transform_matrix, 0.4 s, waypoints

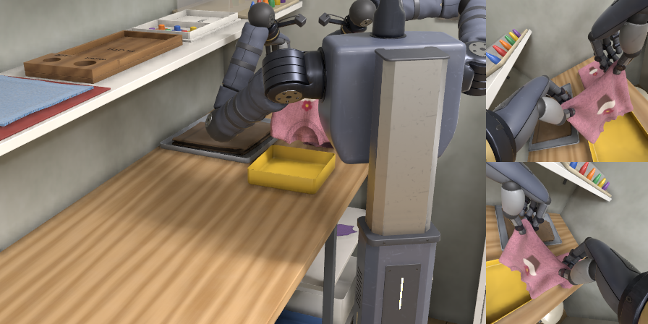R 473 35 310, 9 12 -99, 97 21 11, 2, tips 17 36 125, 20 55 127, 4 52 126, -13 47 122, -28 49 110. L 492 162 305, 6 -15 -99, -92 37 -12, 4, tips 16 -33 125, 22 -53 126, 4 -52 126, -13 -48 122, -28 -49 110. Base. Camera -1358 451 798, 92 -8 -39, -9 -100 -2
right matrix: -0.222 0.971 0.089 0.473 0.971 0.211 0.115 0.035 0.093 0.112 -0.989 0.310; gripper: 0.002; thumb: 0.017 0.036 0.125; index: 0.020 0.055 0.127; middle: 0.004 0.052 0.126; ring: -0.013 0.047 0.122; little: -0.028 0.049 0.110
left matrix: -0.381 -0.923 0.063 0.492 -0.917 0.368 -0.155 0.162 0.119 -0.117 -0.986 0.305; gripper: 0.004; thumb: 0.016 -0.033 0.125; index: 0.022 -0.053 0.126; middle: 0.004 -0.052 0.126; ring: -0.013 -0.048 0.122; little: -0.028 -0.049 0.110
base: 0.000 0.000 0.000

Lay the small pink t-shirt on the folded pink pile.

right matrix: -0.222 0.971 0.089 0.472 0.971 0.211 0.115 0.033 0.093 0.112 -0.989 0.310; gripper: 0.000; thumb: 0.017 0.059 0.116; index: 0.020 0.041 0.121; middle: 0.004 0.044 0.122; little: -0.028 0.050 0.110
left matrix: -0.391 -0.918 0.058 0.492 -0.912 0.379 -0.156 0.161 0.121 -0.114 -0.986 0.306; gripper: 0.000; thumb: 0.018 -0.056 0.116; index: 0.020 -0.040 0.121; middle: 0.005 -0.043 0.122; ring: -0.013 -0.047 0.122; little: -0.028 -0.050 0.110
base: 0.017 0.000 -0.055
